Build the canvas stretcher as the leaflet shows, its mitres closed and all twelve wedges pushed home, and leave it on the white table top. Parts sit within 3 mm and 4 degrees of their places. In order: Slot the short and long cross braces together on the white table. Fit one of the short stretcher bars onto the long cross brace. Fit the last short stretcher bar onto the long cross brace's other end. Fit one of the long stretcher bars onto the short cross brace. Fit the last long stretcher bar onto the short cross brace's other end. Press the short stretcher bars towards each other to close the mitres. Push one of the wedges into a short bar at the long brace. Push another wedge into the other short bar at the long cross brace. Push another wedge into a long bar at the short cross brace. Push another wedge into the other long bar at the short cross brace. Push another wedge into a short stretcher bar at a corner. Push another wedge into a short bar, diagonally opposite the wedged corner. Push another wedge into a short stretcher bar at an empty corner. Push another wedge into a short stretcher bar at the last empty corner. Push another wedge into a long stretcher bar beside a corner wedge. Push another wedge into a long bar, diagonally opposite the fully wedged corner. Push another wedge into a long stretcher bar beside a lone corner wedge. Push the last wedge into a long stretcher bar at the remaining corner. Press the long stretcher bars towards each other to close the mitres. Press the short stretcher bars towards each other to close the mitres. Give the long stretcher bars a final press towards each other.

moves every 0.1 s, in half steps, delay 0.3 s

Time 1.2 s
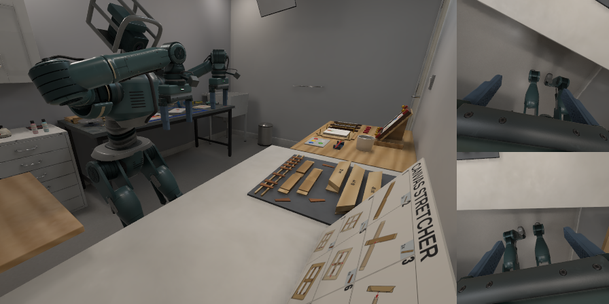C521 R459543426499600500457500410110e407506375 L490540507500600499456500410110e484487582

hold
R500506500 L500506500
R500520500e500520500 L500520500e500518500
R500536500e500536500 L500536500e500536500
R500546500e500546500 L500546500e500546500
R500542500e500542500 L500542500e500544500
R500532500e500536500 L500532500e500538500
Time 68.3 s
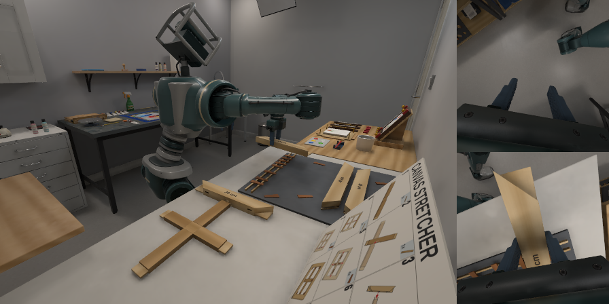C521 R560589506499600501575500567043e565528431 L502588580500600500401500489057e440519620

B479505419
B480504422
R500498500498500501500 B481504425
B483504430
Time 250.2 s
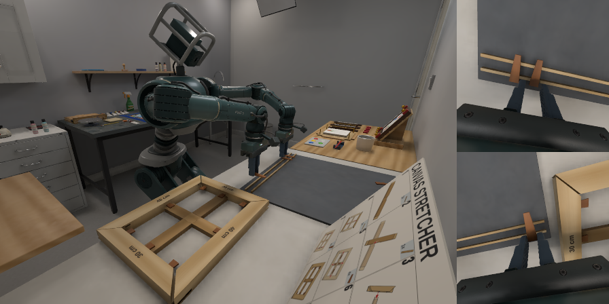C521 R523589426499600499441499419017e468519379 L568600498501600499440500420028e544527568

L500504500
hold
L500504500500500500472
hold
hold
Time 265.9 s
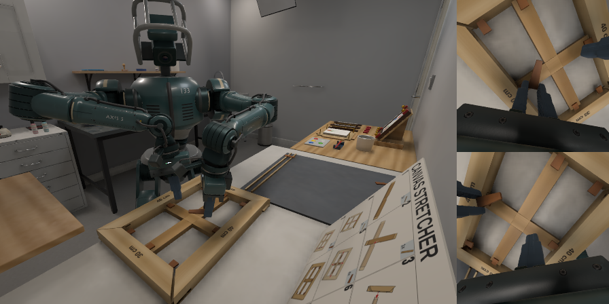C521 R456589385514598489402513488000e376517385 L478588367484598513491486599018e525530425

hold
hold
hold
hold
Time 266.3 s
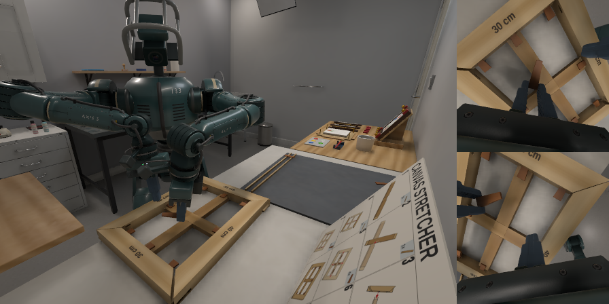C521 R449589384513598488401513492000e368517388 L470588365485598513495486599018e519530421

hold
R487500499501508497500 L489500500498508501500
R469500497500520494500 L474502499496518501500
R444502494499536487500 L452504497492532501500
R426502492502548482500 L437504496488544502500
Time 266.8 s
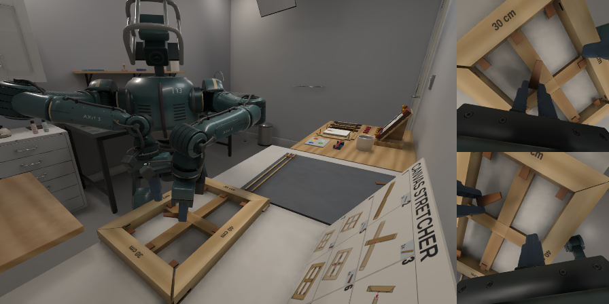C521 R449589384513598488401513492000e367517388 L470588365485598513496486599018e519530421

R410506489505556479500 L426504496486554503500
R408512490504556477500e388516543 L421508496487556501500
R417522491505552479500 L425518494487552501500
R431532492504544483500 L432526496490546502500
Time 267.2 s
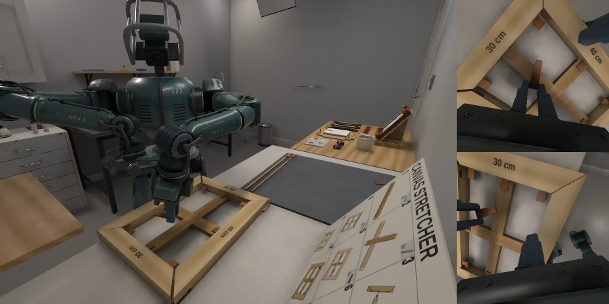C521 R436589383519597485405522520000e349520392 L460588365487599510521493597018e512531418

R453544494505530490500 L454536498492534501500
R475548497502516493500 L471540498496522500500e473516497
R491540499 L489536498e487510501
R497528499 L496524500
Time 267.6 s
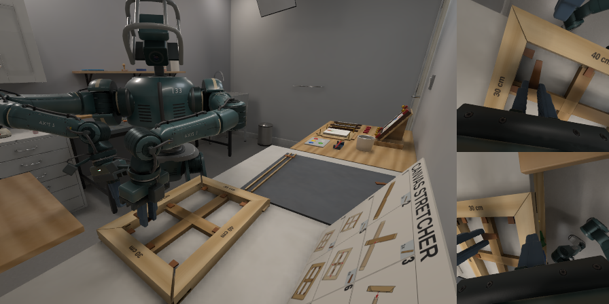C521 R419596381527594479422534553000e332525400 L444594364490599507556500583018e501534416

R502514499 L500512500
hold
R500500500
hold
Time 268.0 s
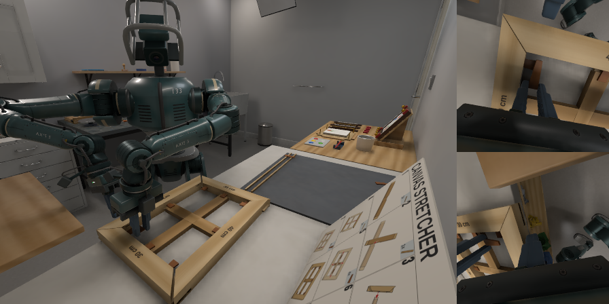C521 R418602381528594479424535555000e332529400 L442599364490599506560501580018e498536415

hold
hold
hold
R502500499
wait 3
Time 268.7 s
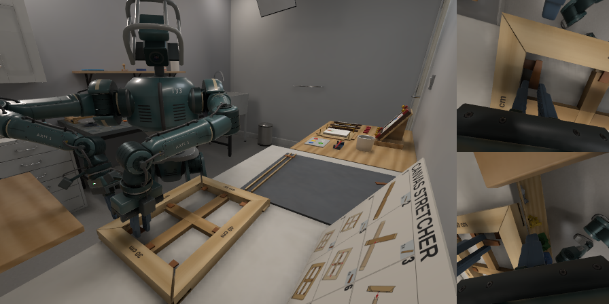C521 R418602381527594478424535555000e332529400 L442599364490599506559501580018e499536415

R502504499 L498502501497502497500
R504506499502500499500 L496502500493502492500
R506508498 L492504501492502490500
R506508498 L492504501492502490500
R504506500 L494504502495500491500
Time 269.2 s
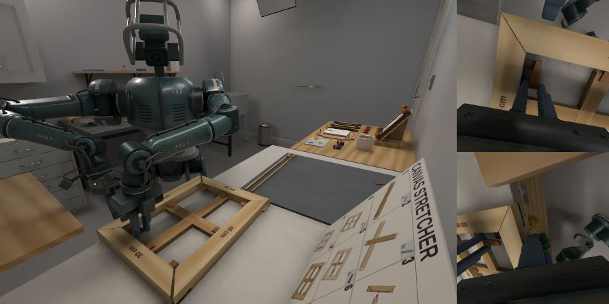C521 R419603381528594479424535555000e332529400 L442599364492600504560501580018e498535415

L496500501
R500500500 L496500501
L496500501
R502500499 L497502503
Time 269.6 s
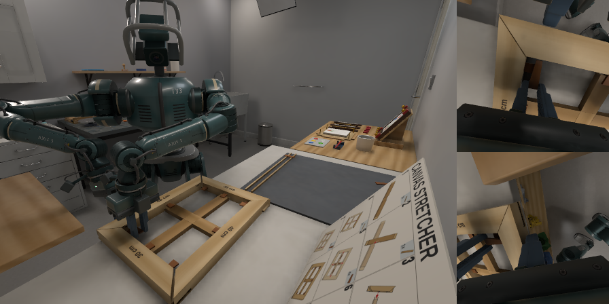C521 R420604381528594479424535555000e333529399 L441600364498600500560501580018e496534415

L497502503
hold
L496502501
R501500497 L495502504500502500500
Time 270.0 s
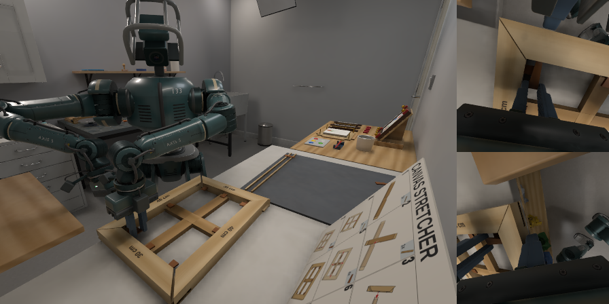C521 R420604381528594479424535555000e333530399 L440600364498600500560501580018e496534415

R503500497 L495502504
R505498496 L495500504501500502500
R507498495 L493500505
L493500505
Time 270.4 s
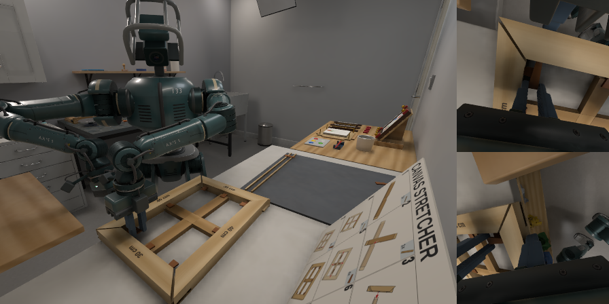C521 R420604380528594479424534555000e334529399 L440600365498600500561501579018e496534415

hold
hold
hold
L495500504501502502510
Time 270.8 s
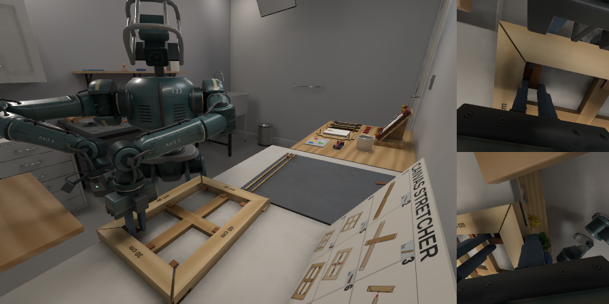C521 R420604380527594480424534555000e334529399 L439600365498600500560501580018e496534415

L495500504501502502504
L503500497500500500500
R498502501 L521502483499498498500
R496502501500502500500 L527502481499498498500
R496502501 L520502486
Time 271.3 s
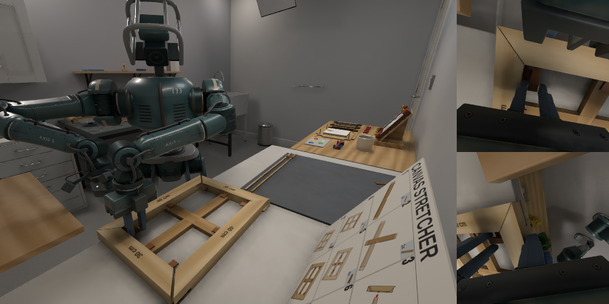C521 R421604380528594479424535555000e334529398 L439600365498600500561502579022e496535415

hold
hold
L500500500
L500500500500500500478
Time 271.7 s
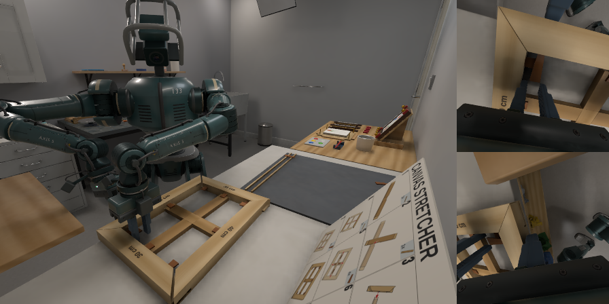C521 R420604380527594479425535556000e334530399 L443601362498600500560501580022e497535415

hold
hold
hold
hold
hold
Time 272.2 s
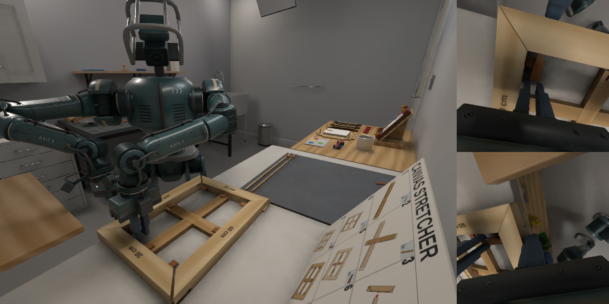C521 R420604380527594479425535556000e334530399 L443601362498600500560501580002e497535415

L497500503
R502498499 L491500505
R504498499 L486500509
R504498499499498498500 L483500511501500502500
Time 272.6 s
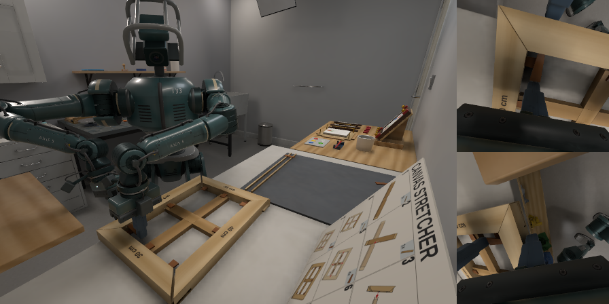C521 R420604380527594479425534556000e334530399 L443601363498600500560501580000e497535415

R503498497 L480500514
R505498496 L476500516
L476500516
L476500516
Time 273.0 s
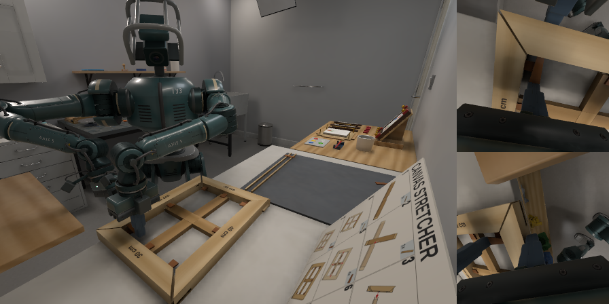C521 R420604380528594479424534555000e334530399 L441601364498600499560501580000e496535415

L476502516
L474502516
R507498495497500497500 L475502518503502503500
R510496492 L477502517504502505500
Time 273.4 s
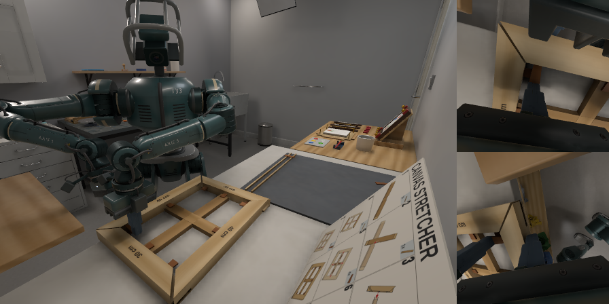C521 R420604380527594480424534555000e334530399 L438601366499600499560502580000e495535415

L482502513
hold
hold
L488502509
